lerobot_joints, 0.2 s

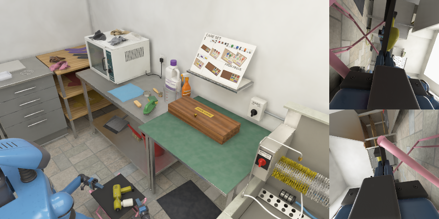R joints 17 26 42 90 -89 -22, 602 -141 319, 30 95 0, 0 0 -100, 7. L joints 26 2 76 89 -97 -11, 471 161 322, 32 -95 0, 0 0 100, 7. Torso joints 118. Base. Camera -51 -1105 1949, 58 59 -56, 71 -70 0
{"right_j1.pos": 16.8, "right_j2.pos": 26.3, "right_j3.pos": 41.8, "right_j4.pos": 90.2, "right_j5.pos": -89.3, "right_j6.pos": -21.8, "right_grip.pos": 8, "left_j1.pos": 26.1, "left_j2.pos": 2.3, "left_j3.pos": 76.5, "left_j4.pos": 88.6, "left_j5.pos": -97.3, "left_j6.pos": -11.3, "left_grip.pos": 8, "t1.pos": 118.4, "forward.pos": 0.0, "left.pos": 0.0, "turn_left.pos": 0.0}

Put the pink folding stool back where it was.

{"right_j1.pos": 16.8, "right_j2.pos": 25.9, "right_j3.pos": 42.9, "right_j4.pos": 90.1, "right_j5.pos": -89.2, "right_j6.pos": -21.1, "right_grip.pos": 0, "left_j1.pos": 26.2, "left_j2.pos": 2.3, "left_j3.pos": 76.6, "left_j4.pos": 88.7, "left_j5.pos": -97.4, "left_j6.pos": -11.2, "left_grip.pos": 1, "t1.pos": 118.9, "forward.pos": 0.0, "left.pos": -38.7, "turn_left.pos": 0.0}
